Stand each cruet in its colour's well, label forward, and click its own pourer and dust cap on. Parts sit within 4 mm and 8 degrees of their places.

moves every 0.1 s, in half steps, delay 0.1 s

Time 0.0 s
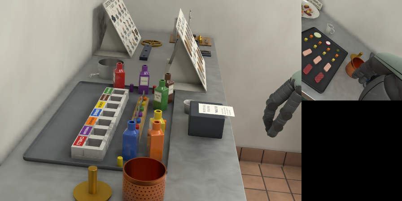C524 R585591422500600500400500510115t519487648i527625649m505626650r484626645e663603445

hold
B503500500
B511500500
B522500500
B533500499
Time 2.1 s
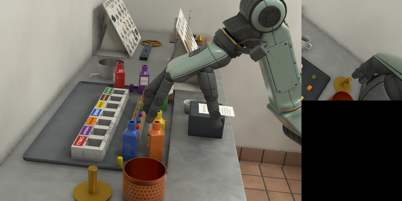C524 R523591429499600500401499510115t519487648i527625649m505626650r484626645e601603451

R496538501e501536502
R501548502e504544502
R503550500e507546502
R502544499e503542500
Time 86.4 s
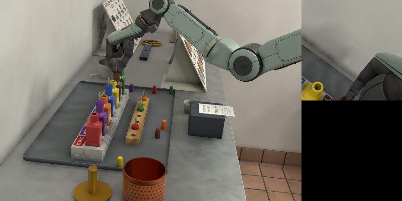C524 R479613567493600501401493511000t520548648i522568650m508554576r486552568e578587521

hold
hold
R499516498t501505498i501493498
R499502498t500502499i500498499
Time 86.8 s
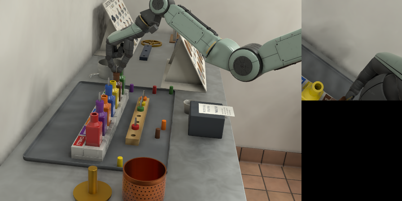C524 R479613567494600501401494511000t519548648i522569650m508554576r486552568e578587521

R497500500t500499500i500500499
R499496498i500501500
R502482499t500499500i500501500
R504462499i500501500
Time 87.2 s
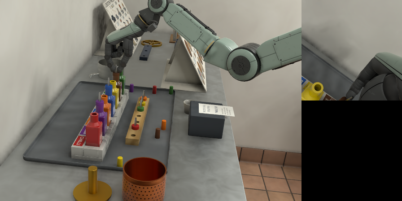C524 R479613567495600500401495511000t519546648i522570650m508554576r486552568e578587521

R514438499t501497500i500503500
R529432498t500491500i499507500m500499503r500499503
R555480497t500490500i498507500m500498505r500499506
R575542494i499504500m500499509r500499506
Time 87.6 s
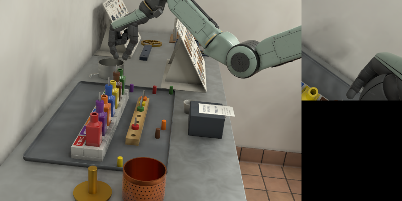C524 R486601567494600501401494511006t519539648i521576650m508553579r486551570e580588523

R575582494m500501506r500499506
R565592497499500498500m500500504r500498505
R548594497m500500503r500498505
R533586498m499500503
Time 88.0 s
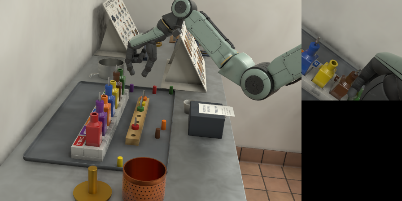C524 R500620566494600501401494511010t519536648i521577650m508553585r486549578e592603518

R516564498t500499500
R506542498m500500503r500500501
R502520499m500500502
R500506500
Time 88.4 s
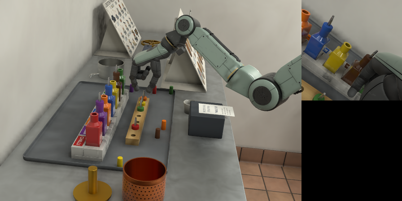C524 R502631566495600501401495511011t519535648i521577650m508553589r486548580e596607515

Rm500500501
hold
R500502500
R500514500t501504500i500497500
R500526500
R500530500i500496500
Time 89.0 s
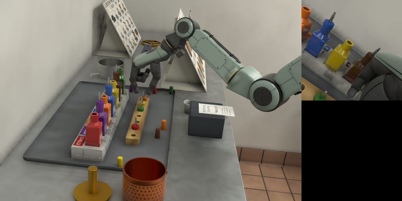C524 R502634566495600501401495511007t519538648i521575650m508553590r486549580e597608515

R500528500t500503500i500496500
R502522499
R500512500t500502500i501496500
Rt500503500i501496500
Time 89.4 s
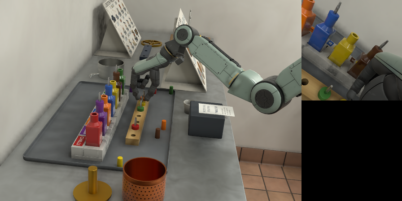C524 R502638566495600501401495511002t520541648i521571650m508553590r486549580e598609514

hold
Rt500503500i500496500
Rt500503500i500496500
Ri500496500
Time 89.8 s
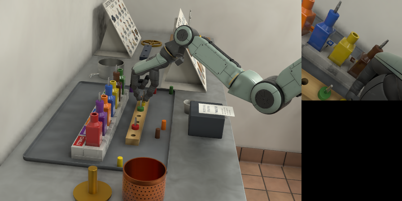C524 R502638566495600501401495511000t520543648i522567650m508553590r486549580e598609514

Rt499500500i500499500
R499496498t500504499i501496498m500500498r500500498
R499476498t501508498i502492497m500499496r500500496
R498450497t501508497i501493497
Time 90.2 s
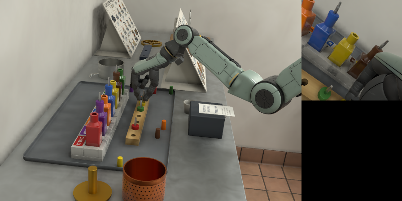C524 R502636566495600501401495511000t520544648i522566650m508552588r486549578e597608514

R483420490t501508498i501492498m500500496r500500496
R464400479m500500496r500500497
R440398467m500500496r500500497
R425412459m500500496r500501497
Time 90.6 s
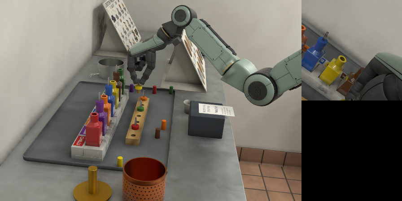C524 R497619563495600501401494511000t520544648i522565650m508552583r486549574e592604516

R417426455
R421444454t501508497m500500496r500501497
R442474466
R468502481m500501497r500501497
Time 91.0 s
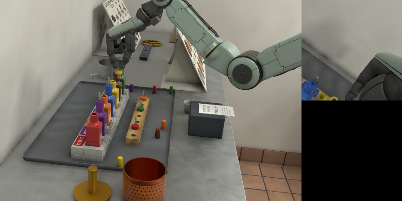C524 R478604552496600501401496511000t520544648i522565650m508552578r486550570e576590515

R488510494
hold
R500500500m500501499r500501499
hold
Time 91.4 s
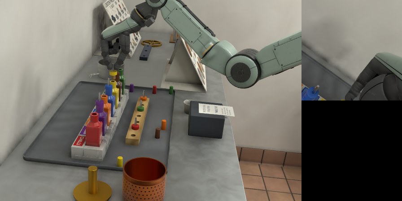C524 R476606552495600501401495511000t520544648i522565650m508553577r486551568e575590514

R500500500
hold
R500504500
R497512500
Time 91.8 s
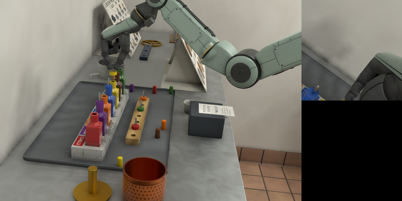C524 R476606551495600501401495511000t520544648i522565650m508554576r486551568e575590514

R497520500
R500522500
R503520500
R504514502
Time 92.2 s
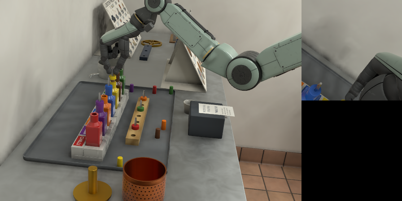C524 R476610551495600501401495511000t520544648i522565650m508554576r486551568e576592513

R503516500
R502522499
R500528500
R500536500
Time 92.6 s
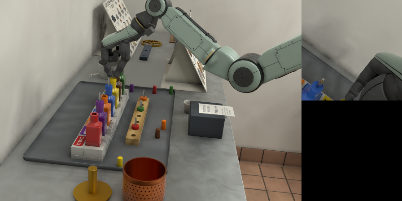C524 R477613552494600501401494511000t519545648i522565650m508554576r486551568e578593513

R500534500
hold
hold
hold
